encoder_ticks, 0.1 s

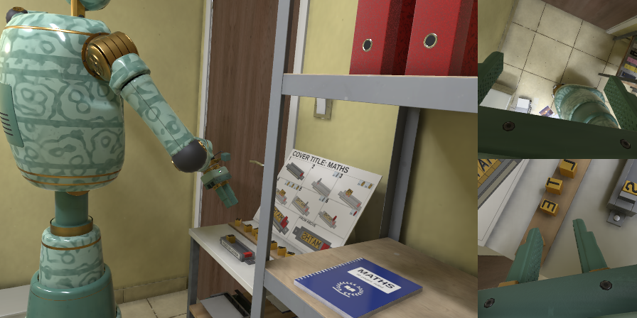R joints 30 32 -59 99 56 -136 -14, 415 -292 100, 25 -59 -77, -92 -40 1, 34. L joints 33 119 -18 134 -94 73 12, 332 391 465, 43 -3 -90, -3 -100 2, 110. Torso joints 508. Base. Camera -382 -1202 481, 66 73 -19, 75 -66 7
2387,2413,1381,3172,2686,496,1884,34,2422,3399,1845,3568,981,2876,2181,110,508,0,0,2048

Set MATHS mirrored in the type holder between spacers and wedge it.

2435,2395,1299,3131,2609,623,1775,34,2423,3399,1845,3569,982,2876,2181,110,508,0,0,2048
